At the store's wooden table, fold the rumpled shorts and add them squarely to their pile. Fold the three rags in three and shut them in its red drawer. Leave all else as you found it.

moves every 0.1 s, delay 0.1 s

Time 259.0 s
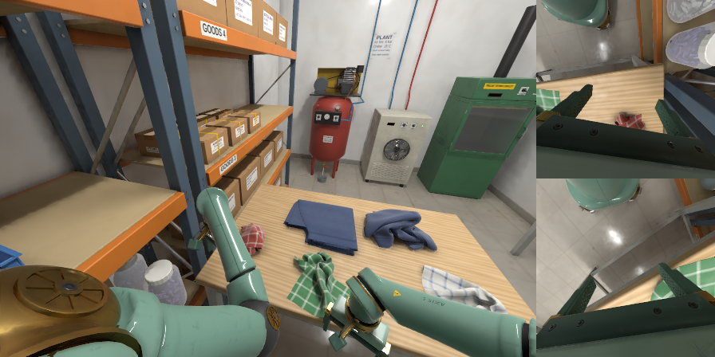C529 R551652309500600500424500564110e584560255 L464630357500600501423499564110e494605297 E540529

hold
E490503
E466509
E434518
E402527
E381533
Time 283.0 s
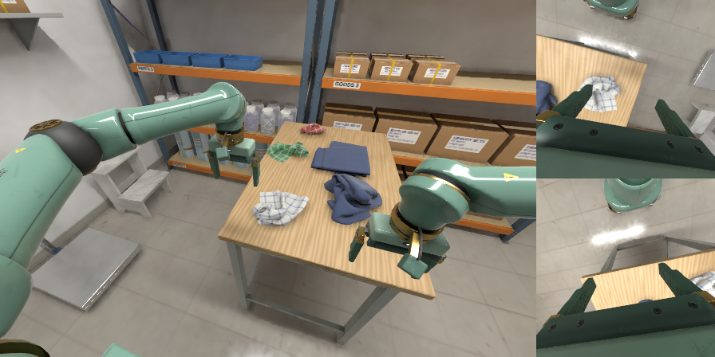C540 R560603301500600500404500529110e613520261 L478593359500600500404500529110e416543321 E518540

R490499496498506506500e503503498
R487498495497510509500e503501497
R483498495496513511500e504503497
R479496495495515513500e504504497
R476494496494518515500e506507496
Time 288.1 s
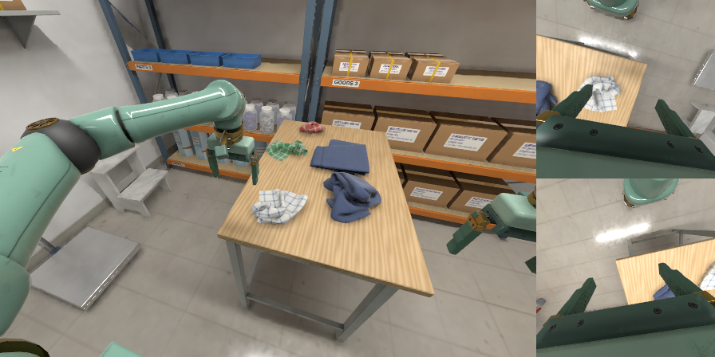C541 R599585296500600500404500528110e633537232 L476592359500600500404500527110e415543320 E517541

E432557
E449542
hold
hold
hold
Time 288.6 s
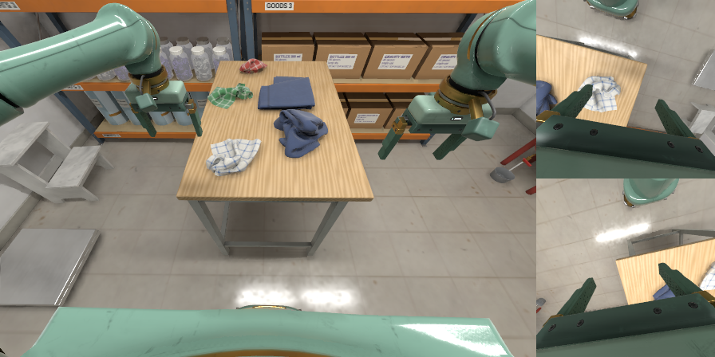C554 R576580325500600500400500499110e626532274 L439588350500600500400500498110e392538294 E500555

hold
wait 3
B501499500
B504498500
B508496500
B511494501
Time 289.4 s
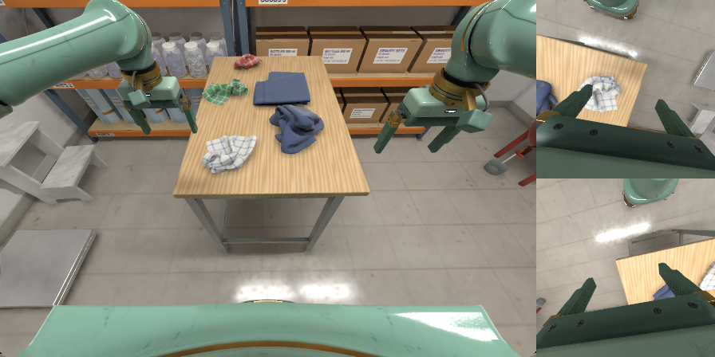C555 R575580326500600500400500498110e626532276 L438587349500600500400500498110e392538295 E500555

B513492501
B516491501
B519490501
B521489501
B523487501
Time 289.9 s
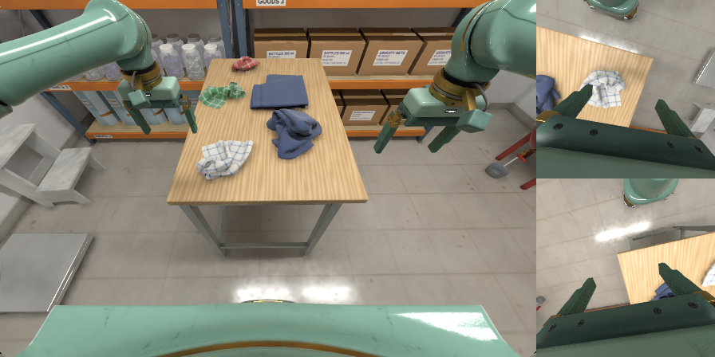C555 R575580326500600500400500498110e626532275 L438587349500600500400500498110e392538294 E500555

B525486501
B525486502
B526486502
B526486501
B526486501
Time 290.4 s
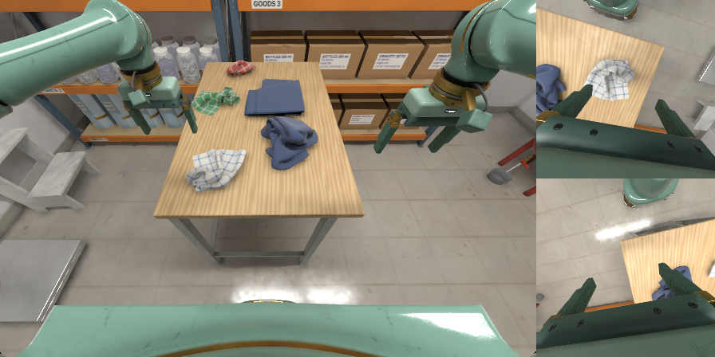C555 R575580326500600500400500498110e626532275 L438587349500600500400500498110e392538294 E500555

B525487501
B523487501
B521488501
B520489501
B518491501
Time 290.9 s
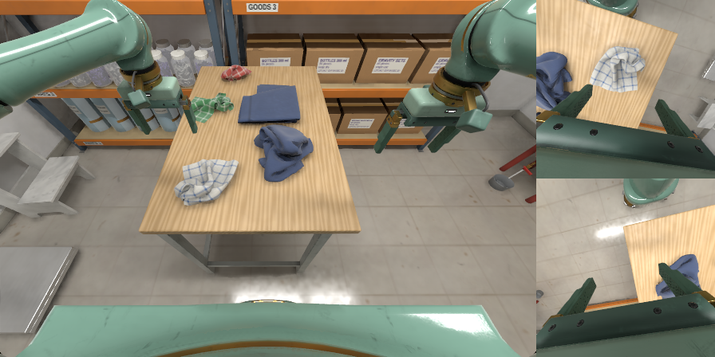C555 R575580326500600500400500498110e627532276 L438587349500600500400500498110e392538295 E500555

B515492501
B511494501
B508495501
B505497500
hold
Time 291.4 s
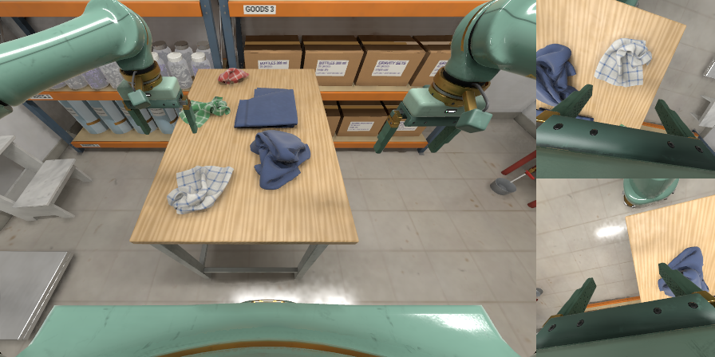C555 R575580326500600500400500498110e626532275 L438587349500600500400500498110e392538294 E500555

hold
hold
hold
hold
R500500500 L500500500
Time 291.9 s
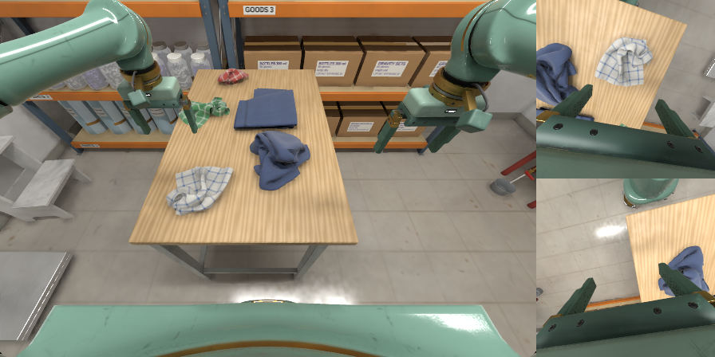C555 R575580326500600500400500498110e626532275 L438587349500600500400500498110e392538294 E500555

R500504500e500504501 L500504500e500502501
R500511500e501510502 L500511500e499507502
R500519500e502517502 L500519500e497514503
R500524500e502522503 L500524500e497519503
R500526500499500500500e502523503 L500526500e497520503
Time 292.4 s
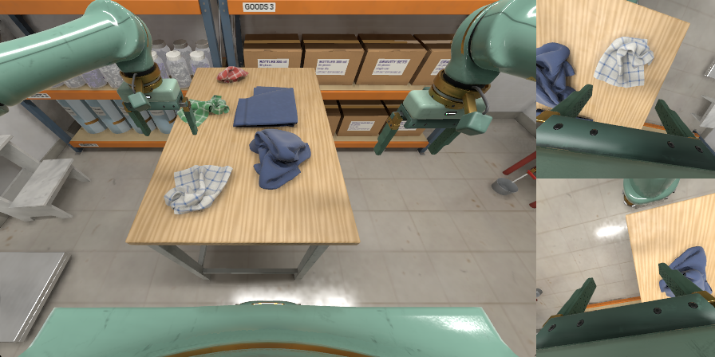C555 R575580324500600500400500498110e626532274 L438588348500600500400500498110e391537293 E500555

R500522499e502521503 L500522500e497518503
R500520499e502520503 L500519499499500500500e497518504
R500521500e502522503 L500521499e497519504
R500522500e502523503 L500522500e496520503
R500520499e502521502 L500520500e496519503
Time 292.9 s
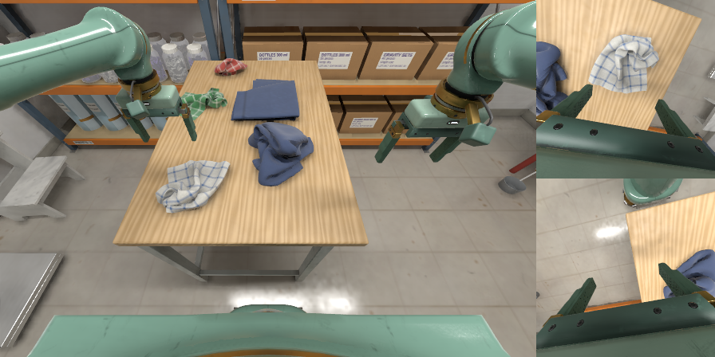C555 R575582320500600499400500499110e627532271 L438590344500600499400500498110e390536291 E500555

R500517499e502519502 L500517500e496517503
R500517499e502519503 L500517499e496517503
R500518500e502520503 L500519499e495517503
R500517500e503521503 L500517499e495517503
R500513499e503519502 L500512499501500500500e495515503
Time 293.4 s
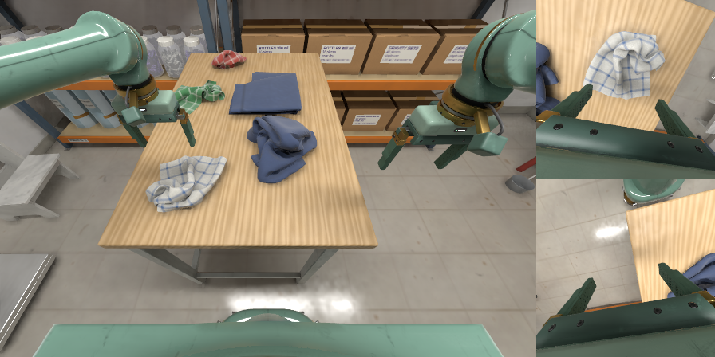C555 R575581315500600500400500499110e629532268 L438589339500600499400500498110e387534288 E500555

R500506498501500500500e502510500
Re501503499
hold
hold
L500501500
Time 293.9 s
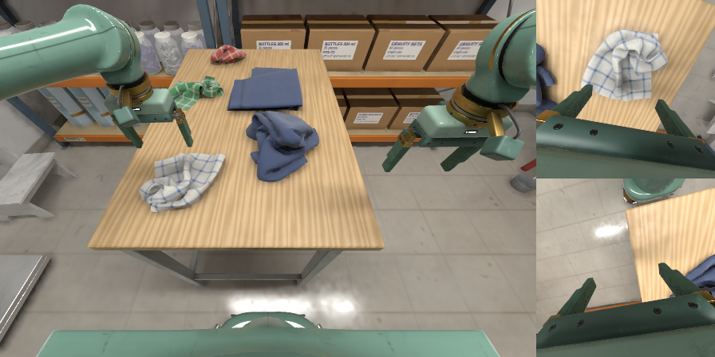C555 R575579313500600501400500499110e630532266 L438587336500600500400500498110e386533286 E500555

R500500500 L500500500500500500481
L500513501
L501533505500501500464
L502546509
L502548510500501500500
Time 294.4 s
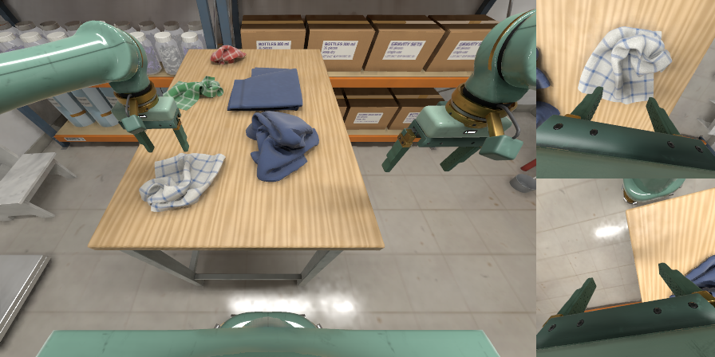C555 R575579313500600500400500499110e630532266 L438594337500600500400500498073e387537287 E500555

L501538506
L500524502
L500514500
L500512500
L500513499
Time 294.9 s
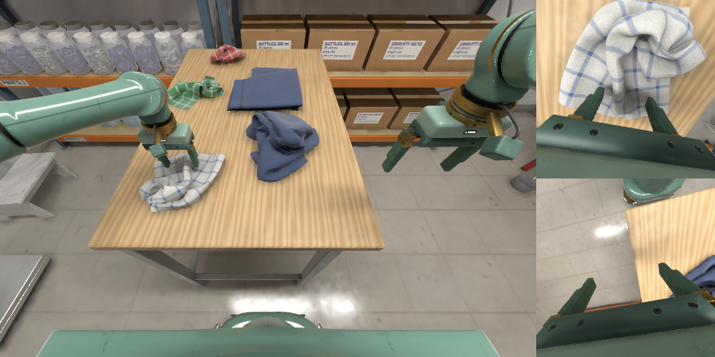C555 R575579313500600500400500499110e630532266 L439612340500600499400500499072e390546288 E500555

L500512499
L500509499
hold
hold
hold
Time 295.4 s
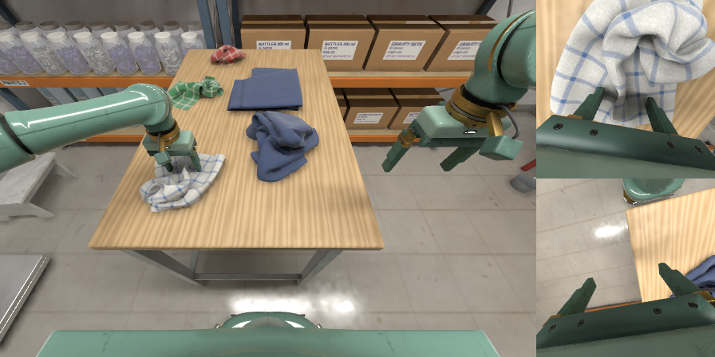C555 R575580313500600500400500499110e630532266 L439616340500600500400500500072e390549288 E500555

hold
L499503500
L499504500500500500490
L500504500500500500490
hold
L500504500499500500497
hold
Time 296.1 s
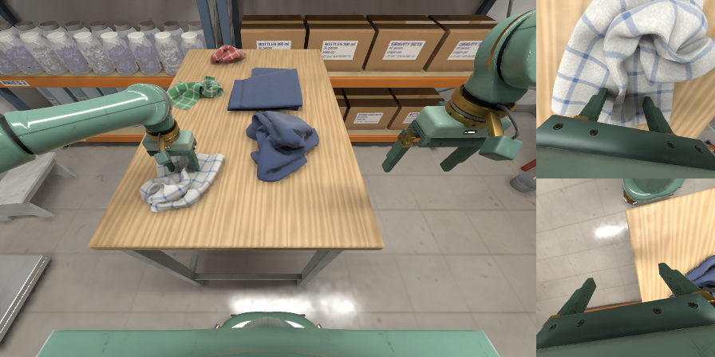C555 R575580313500600500400500499110e630532266 L439616341500600500400500500062e390549288 E500555

L499504499500500500500
L499504499500500500490
hold
L500504499500500500497
hold
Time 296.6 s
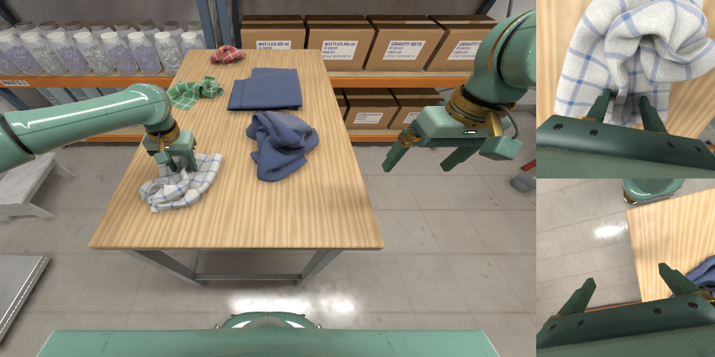C555 R575580313500600500400500499110e630532266 L439616341500600500400500500047e390549288 E500555

L499504499499500500490
hold
L500504499500500500497
hold
L499504499499500500490
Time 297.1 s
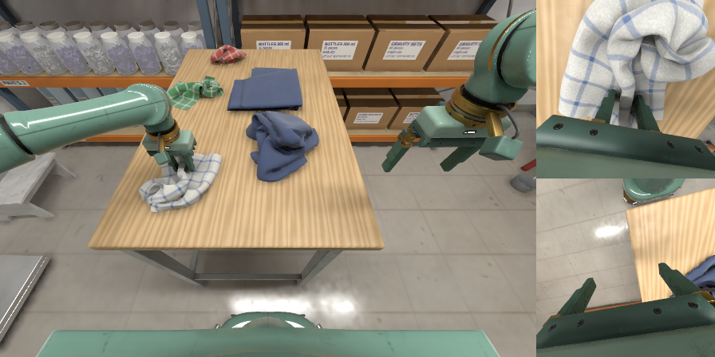C555 R575580313500600500400500499110e630532266 L439616341500600501400500500034e390549288 E500555

hold
L499504499500500500490
L499504499500500500490
L499504499499500500497
hold
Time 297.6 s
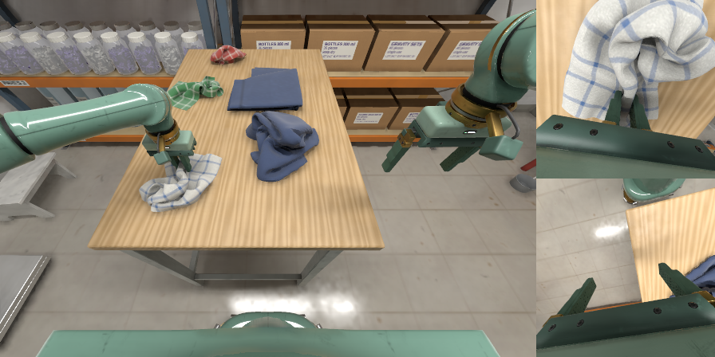C555 R575580313500600500400500499110e630532266 L439616341500600500400500500014e390549288 E500555

hold
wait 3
L500503499500500500494
L500503499500500500493
L499503499500500500494
L498501499499500500494
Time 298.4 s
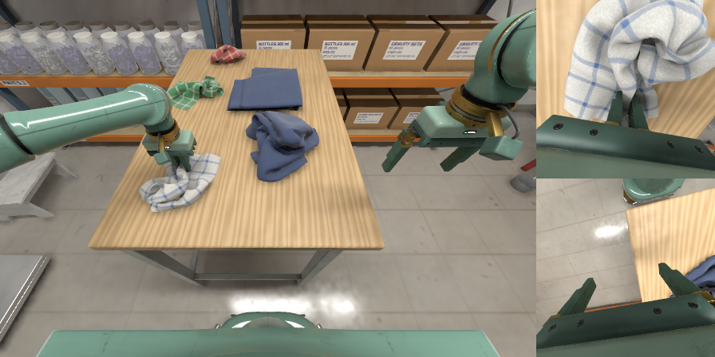C555 R575580313500600500400500499110e630532266 L439616340500600500400500500011e390549288 E500555

L493493499499500500495
L487485499
L479487497
L472495496
L469500497
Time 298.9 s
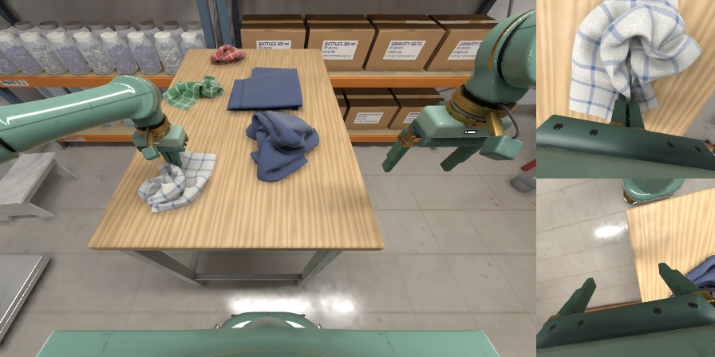C555 R575579313500600500400500499110e630532266 L432612340500600500400500500003e385546284 E500555

L470501497
L477505497
L486509498
L493507499
hold
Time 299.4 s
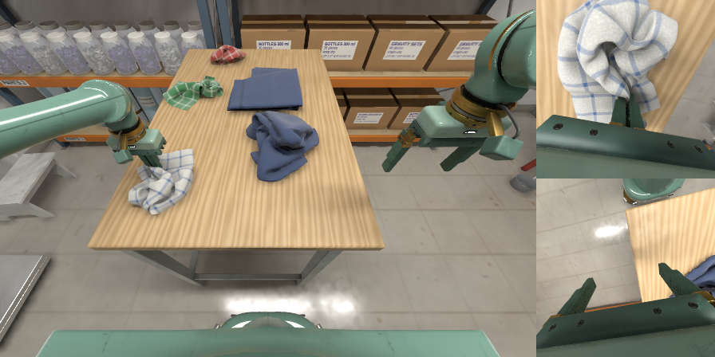C555 R575579313500600500400500499110e630532266 L420614339500600500400500500003e381547279 E500555

hold
hold
hold
L500500500500500500531
hold
hold
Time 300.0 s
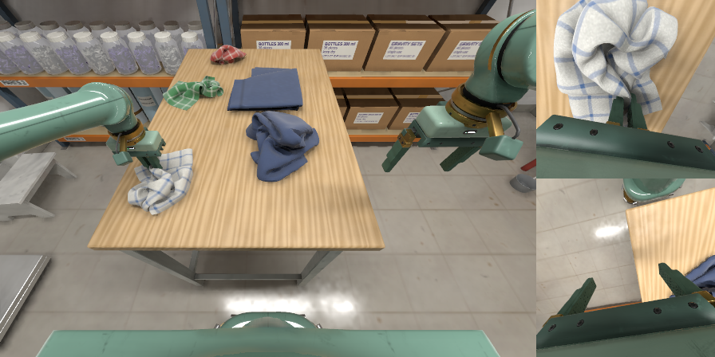C555 R575580313500600500400500499110e630532266 L419615339500600500400500500024e381547279 E500555

hold
L500498499500500500503
L501487499
L501475500500500500503
L500470500
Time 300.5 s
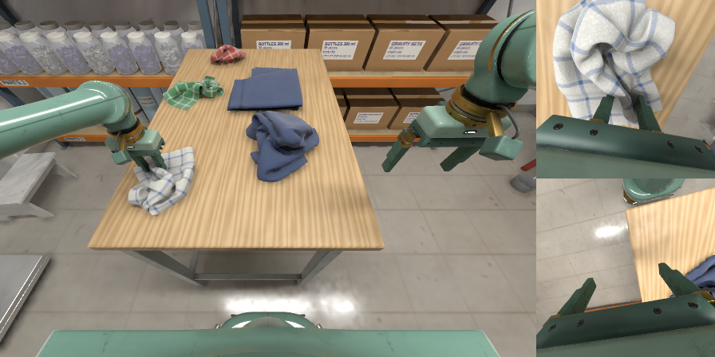C555 R575580313500600500400500499110e630532266 L420613338500600500400500500037e380546279 E500555

L502470501
L514469508
L527467516500500500500
L534466520
L532468518
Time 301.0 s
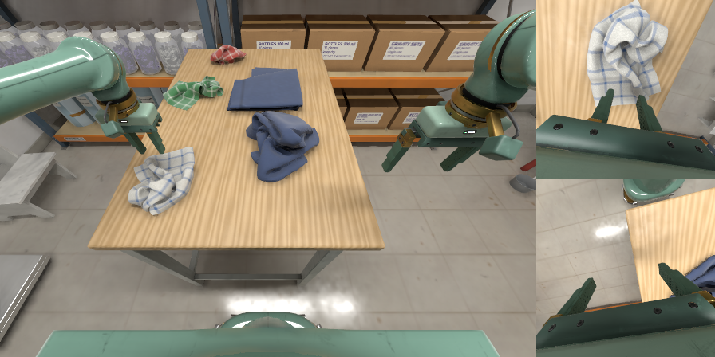C555 R575580313500600500400500499110e630532266 L426596342500600500400500500040e384539283 E500555

L520480510
hold
R499499499
hold
L501500501500501500505
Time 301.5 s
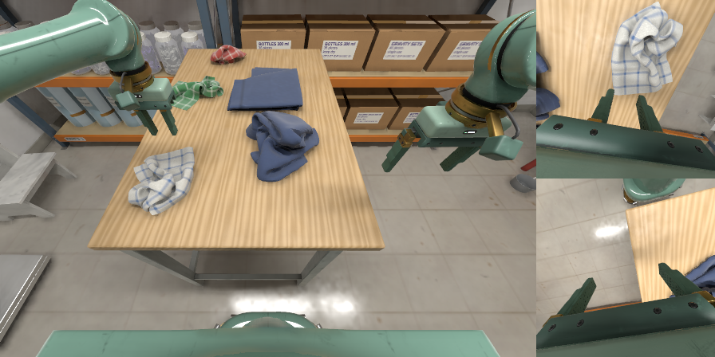C555 R575579312500600500400500499110e630532266 L435587347500600500400500500040e391534290 E500555

L506500504500508500500
L512500508500515500506
L515500510500518500500
L515500511500519500505
L515500510501519499500
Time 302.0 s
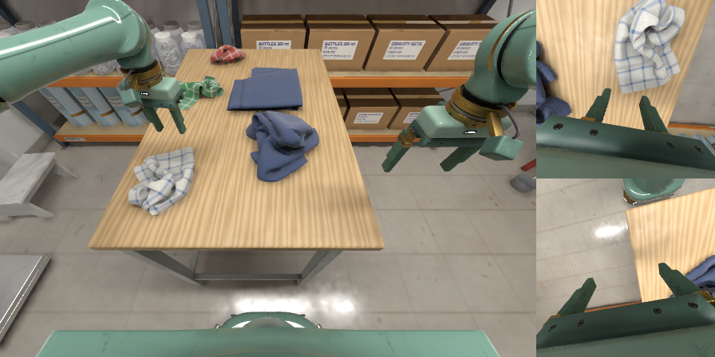C555 R575579312500600500400500499110e630532266 L439587350500600499402500519051e395535293 E500555

L515501510501518499506
L515500510501518500500
L515500510500518500505
L515500510500518500500
L514500510501519500506
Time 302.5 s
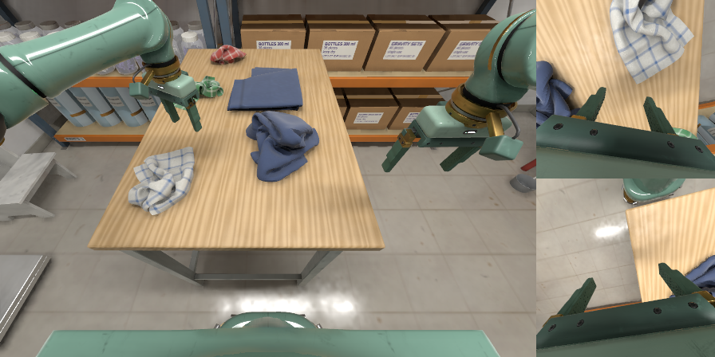C555 R575579312500600500400500499110e630532266 L447588356500600499415501552067e404538298 E500555

L515500510501519500500
L515500510500518500505
L515501510500518500500
L515500510501518500506
L514500510501518500500
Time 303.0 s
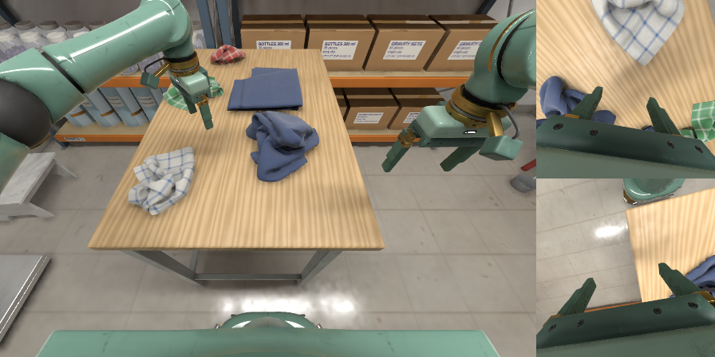C555 R575580312500600500400500499110e630532266 L456588363500600499441501581084e417540304 E500555

L514500510501518500505
L515500510501518500500
L515500510500518500506
L515500511500519500500
L515500511501519499505
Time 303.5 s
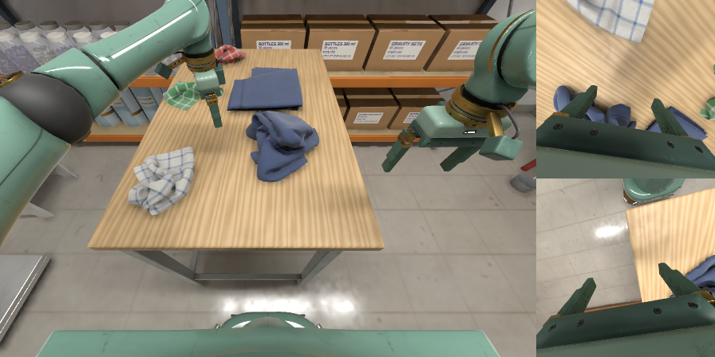C555 R575579312500600500400500499110e630532266 L464588369500600499473501596095e432541306 E500555

L515500510501518499500
L513500509501517500500
L508499506501510500500
L503499502
hold
